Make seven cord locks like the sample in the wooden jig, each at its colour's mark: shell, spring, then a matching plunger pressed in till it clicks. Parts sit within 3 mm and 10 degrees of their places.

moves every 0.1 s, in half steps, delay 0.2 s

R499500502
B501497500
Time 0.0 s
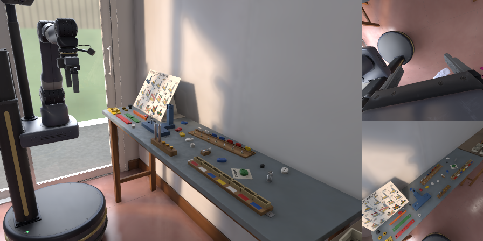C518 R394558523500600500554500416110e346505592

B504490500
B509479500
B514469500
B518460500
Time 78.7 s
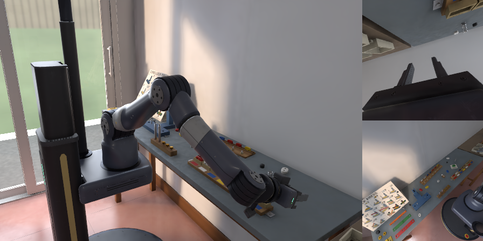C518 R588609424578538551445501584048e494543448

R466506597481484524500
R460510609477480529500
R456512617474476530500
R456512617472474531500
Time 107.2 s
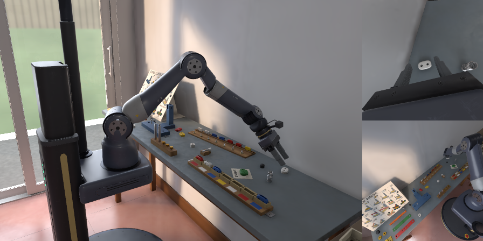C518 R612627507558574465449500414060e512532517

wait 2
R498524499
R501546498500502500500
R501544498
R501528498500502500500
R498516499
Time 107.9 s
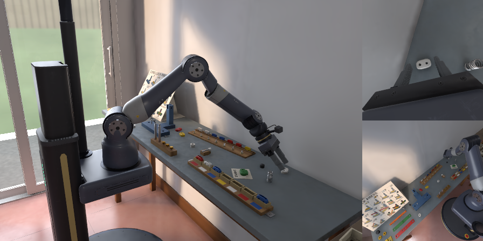C518 R612633507557574465448500415060e515535518

R498510499
hold
hold
R498498499500500500480
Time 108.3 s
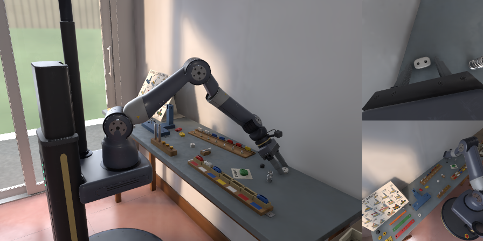C518 R612637507557574464447500415060e517538518

hold
hold
hold
hold
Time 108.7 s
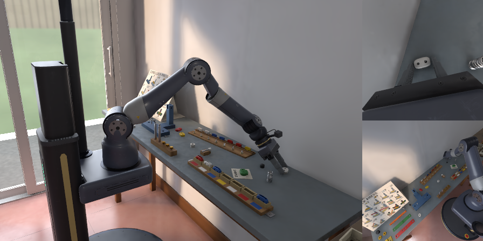C518 R612637507557574464447500415043e517538518

hold
R500480500
R497458496496500504500
R477430484478496522500
R452414472460492545500
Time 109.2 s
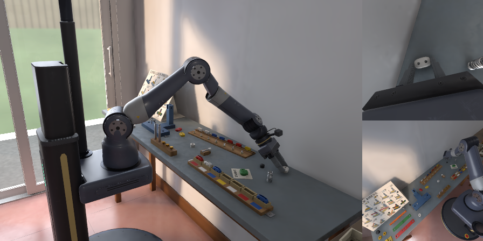C518 R612634507557574464447499415042e516537518

R429424458457488561500
R416446450461488570500
R410464442470486574500
R405474440480484577500
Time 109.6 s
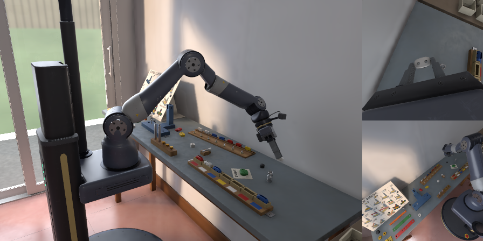C518 R601619500533578447461460417042e511530519

R405484440492484581500
R407492441500484580500
R408500442509482580500
R412504443517482578500
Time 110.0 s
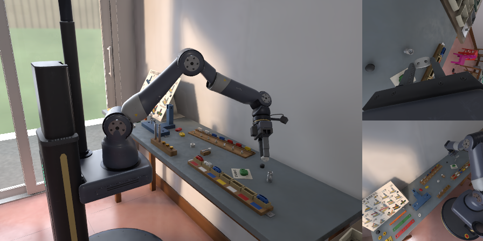C518 R581614487494579439502439421042e510529515

R418514449525484575500
R425522454532484571500
R443530463538484563500
R460536473538488554500
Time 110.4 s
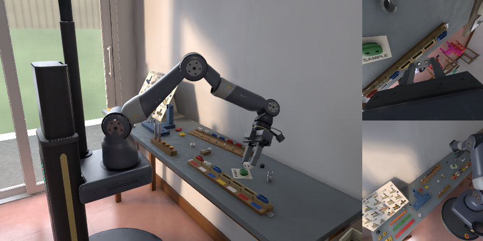C518 R563616476458574448542465416042e513532508

R478536487524492532500
R491532496
R496518498
R498506499
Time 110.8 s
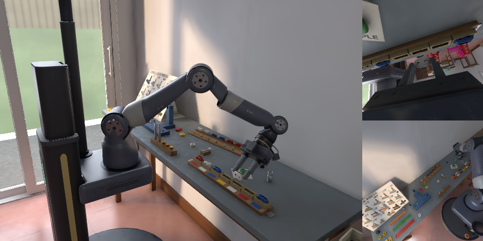C518 R556624471439568460555500416042e520541501

hold
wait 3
R499498502
hold
hold
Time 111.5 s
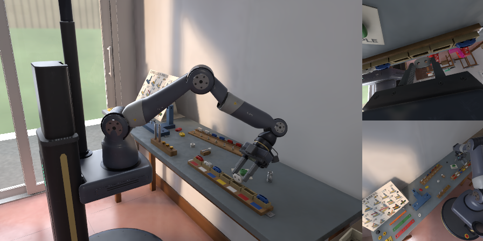C518 R556626471439568460555499416042e520542501

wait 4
R497508501
R497516501
R498516499
R500512500
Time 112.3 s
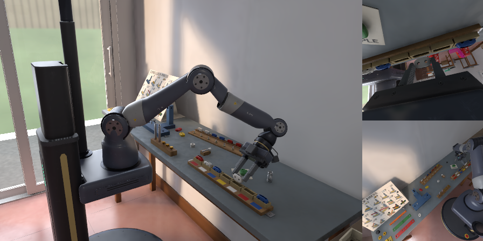C518 R556626472439568460555499416042e520543501

R500510500
R497506501500500500506
hold
hold
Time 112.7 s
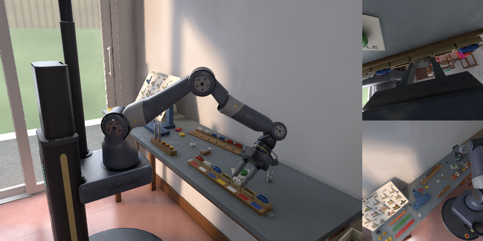C518 R556629472439568460555499416042e521545501

hold
hold
hold
R500480500
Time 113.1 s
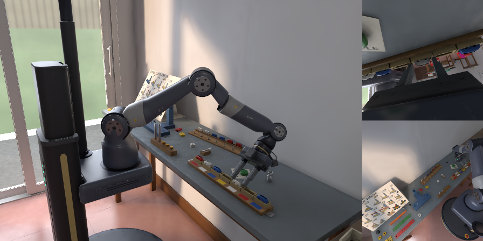C518 R556630472439568460555499416048e521545501

R498464504504496502500
R490466524520478505500
R479476552537460511511
R467482584546448516500
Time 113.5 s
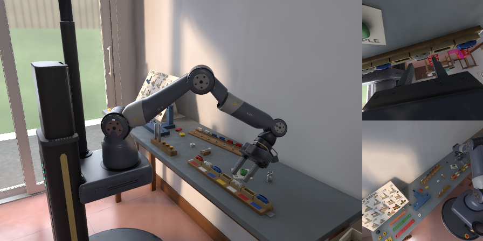C518 R556625472439568460557502418048e520543501

R459488607548442517500
R453492617546442516500
R452496619543446517500
R453496622543448517500
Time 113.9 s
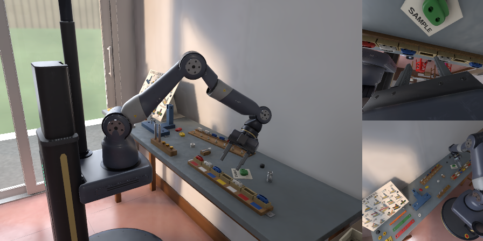C518 R549622492447575461582533453059e512531509

R455496623541448516500
R454498620539448515500
R454500620537450516500
R455500623537450516500
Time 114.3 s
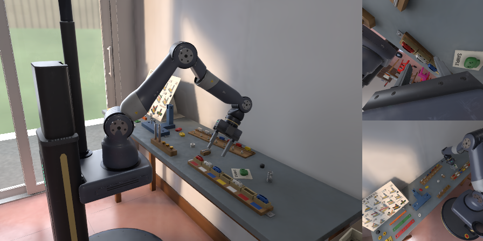C518 R539622519453581465586551501059e503523521

R456500621537450516500
R454500620538448514500
R453500622536448513500
R453502622535448515500
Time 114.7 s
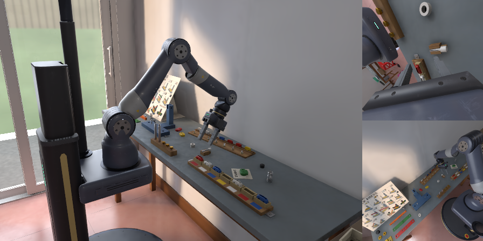C518 R529622545457585469570553548059e497520532

R455504623537448516500
R455504623537446516500
R457504619537444516500
R456506621539440517500
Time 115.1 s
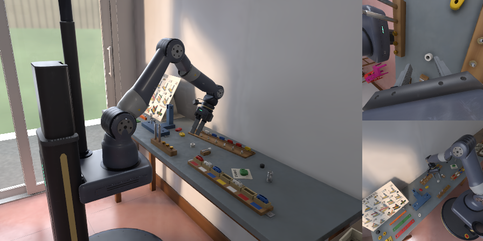C518 R519622572458587475538542583059e491521544

R459508616540440518500
R462512600540440518500
R473514574535446515500
R486516542524464510500
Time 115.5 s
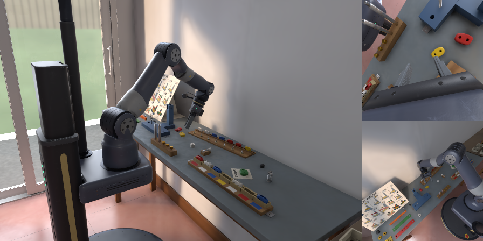C518 R510624598457588481491517598059e487526555

R495518515513482506500
R499512502505494503500
hold
hold
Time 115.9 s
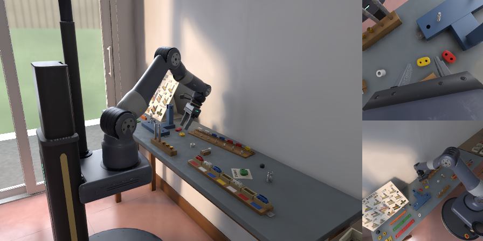C518 R507628606455588484467501594059e487531561

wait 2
R500498496
hold
R502498496
hold
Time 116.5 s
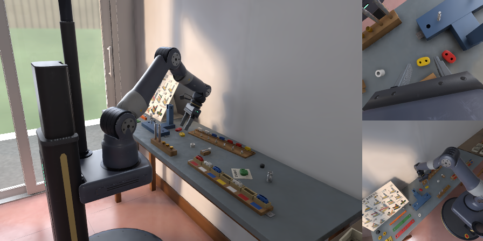C518 R507628606456588484467501595059e487531561

hold
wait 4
R499522497502498501500
R499544497
R497544496
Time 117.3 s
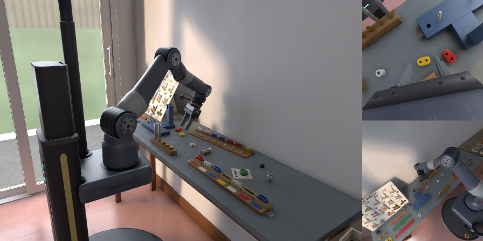C518 R507628606456588484467501595059e487531561

R499530497
R499516497
R499510497
hold
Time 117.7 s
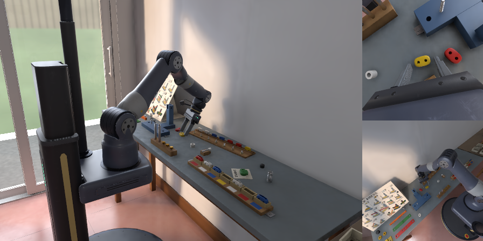C518 R507636605455588484467500594059e489535563

hold
R499498497501498498480
hold
R498498499500500500500
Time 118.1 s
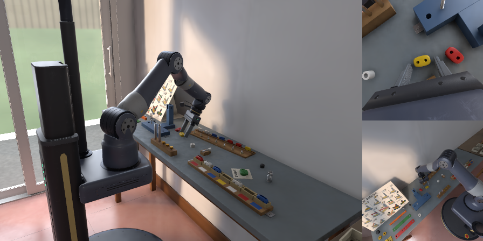C518 R507638605455588484467500594059e490535563

hold
hold
hold
R499482497
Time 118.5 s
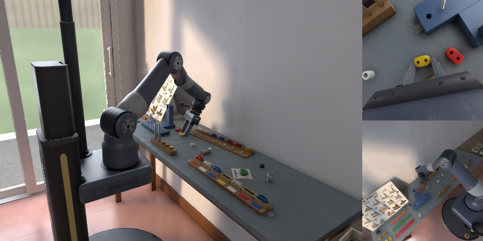C518 R507638606456588484466500594042e490535564

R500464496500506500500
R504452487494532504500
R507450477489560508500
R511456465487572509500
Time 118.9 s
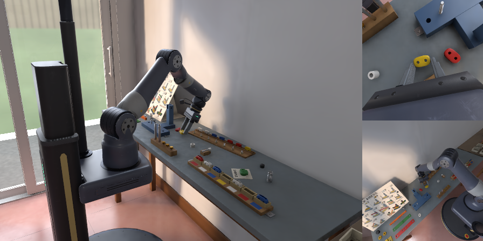C518 R507633605455588486471500596042e489533562

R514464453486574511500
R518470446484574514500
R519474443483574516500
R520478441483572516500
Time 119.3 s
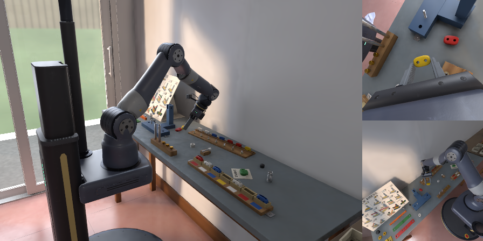C518 R510624597445583504523510597042e491526552

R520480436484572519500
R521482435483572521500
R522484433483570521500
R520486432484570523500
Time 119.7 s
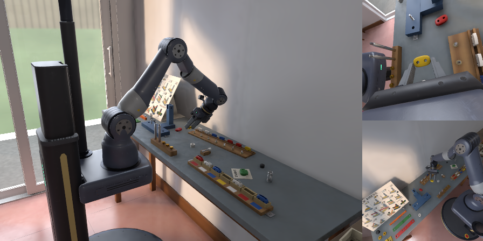C518 R514620584442577526568528568043e493520538

R521486430485570526500
R524488429486568529500
R523490431488568530500
R523492431488568530500
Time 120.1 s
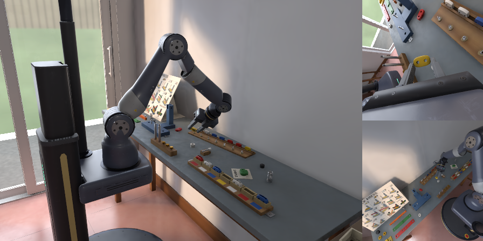C518 R519617569448571548585548521042e494516525

R522492428489568532500
R522494428489566535500
R523494431492566534500
R523496431496566536500
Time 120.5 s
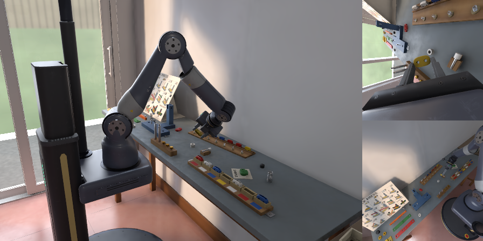C518 R524615553462565566569567474042e493513512

R522496428497566538500
R524498429498566539500
R523498431500564540500
R523498431502564541500
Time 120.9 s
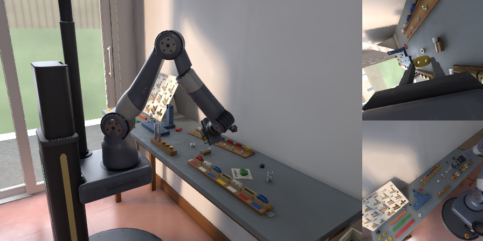C518 R530615538481559579527580447042e492513500

R522500433505564540500
R522500433507564541500
R522502433509562540500
R522502433513562542500
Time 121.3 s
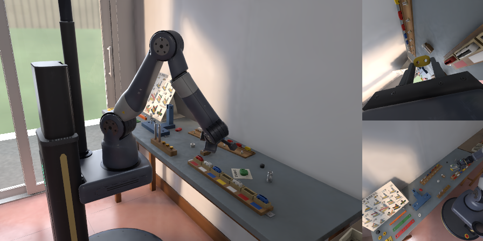C518 R535615523504554584474582449042e490513490

R521502435515562541500
R522504437516562539500
R521506439518562540500
R520506441521562539500
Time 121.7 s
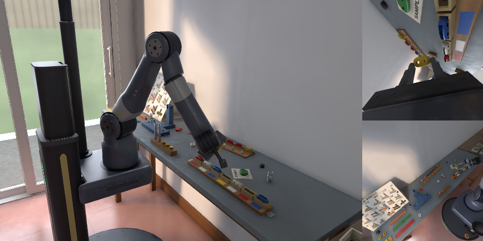C518 R540615508528550582432571480042e487513481

R518508442523562538500
R518508444527562536500
R518510449530562535500
R516514454531562533500
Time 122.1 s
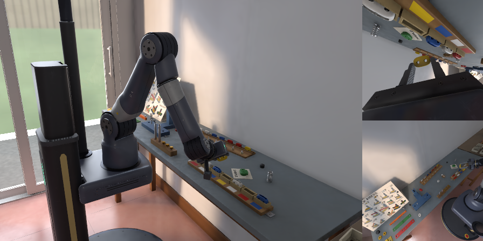C518 R544617495550548572416547527042e484514476

R514516458531560531500
R509516469532558529500
R505520480529550523500
R502524492516530512500
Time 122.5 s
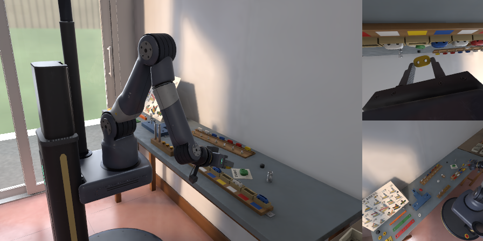C518 R548620485568546556432515571042e483515472

R501526498504510504500
R500518500
hold
hold
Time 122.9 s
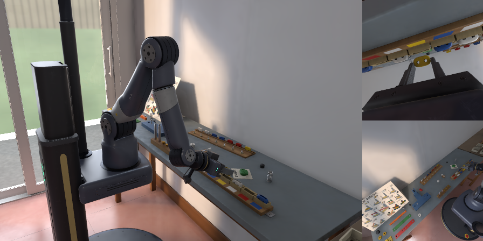C518 R548625483574547548446501584042e485517470

hold
hold
hold
R500500504
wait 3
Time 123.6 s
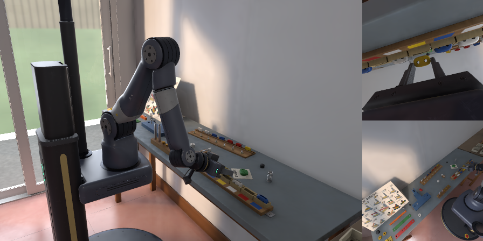C518 R548625483574547548445501584042e486517470

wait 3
R500508500
R499516502501500498500
R499516502
R498512499501500498500
R498510499
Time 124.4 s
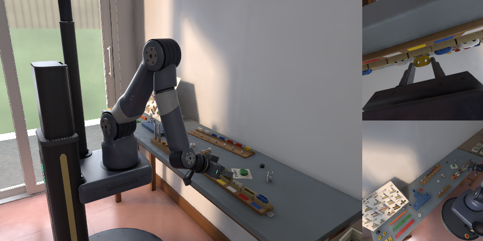C518 R548627483575546548445501584042e487519469

R500506500503500499506
hold
R499500502500500500500
hold
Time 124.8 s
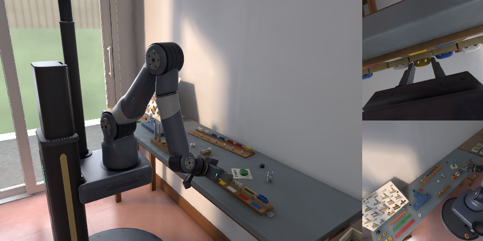C518 R548629483575545549445501584047e489521467

hold
hold
hold
hold
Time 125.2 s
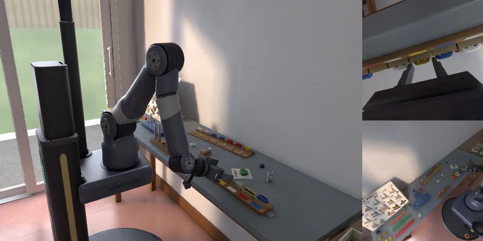C518 R548629483575545549445501584048e489521467

R500482500
R499466502496496498500
R495460511487478491500
R492466525475458483511
R486472542468446475500
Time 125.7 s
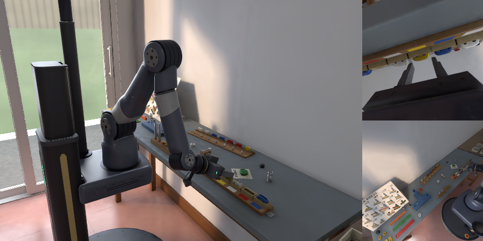C518 R548626483575545549444502583048e487519469

R480480559465440472500
R476484571466438470500
R474486576469436467500
R471490582472438466500
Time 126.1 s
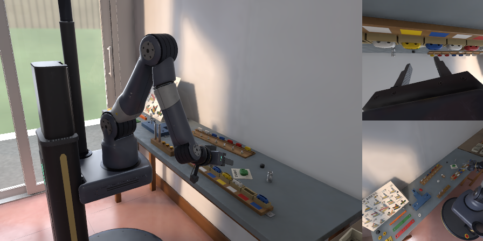C518 R545620492561547564421529554059e484515474

R472492584473438464500
R470492588476438463500
R469492590478438463500
R467494593479436461500
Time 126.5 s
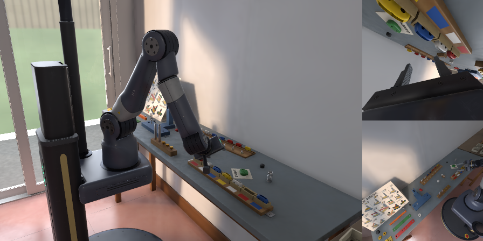C518 R539618510540550577418557504059e485512482

R467496593481436462500
R468496591484438461500
R469496594486436460500
R468498596489436459500
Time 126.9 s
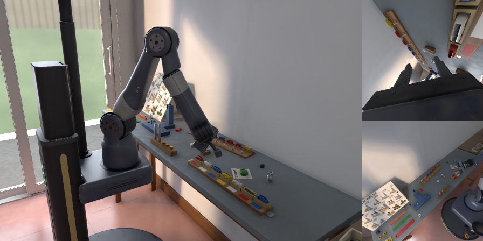C518 R532617530517556581447575460059e486510493

R467500593491438460500
R467500593494436462500
R467500595495434460500
R467502595498436459500
